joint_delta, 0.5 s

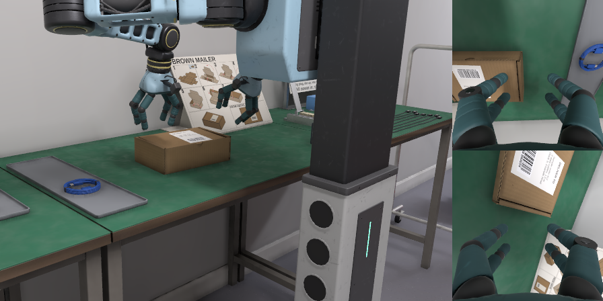R joints 96 58 -125 140 36 -62 85, 395 -153 136, 48 12 -87, 84 22 50, 60, tips 19 -38 131, 19 38 131, -19 38 131, -19 -38 131. L joints 85 51 -101 127 68 -77 -15, 394 138 149, 17 -2 -98, 9 100 -1, 61, tips 18 38 131, 19 -38 131, -19 -38 131, -19 38 131. Torso joints 761. Base. Camera -609 901 426, 67 -69 -27, -71 -70 3

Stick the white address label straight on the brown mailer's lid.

R500498500499500499501501t500500500i500500500m500500500r500500500 L506581494538496505457499t500500500i500500500m500500500r500500500 B500500500
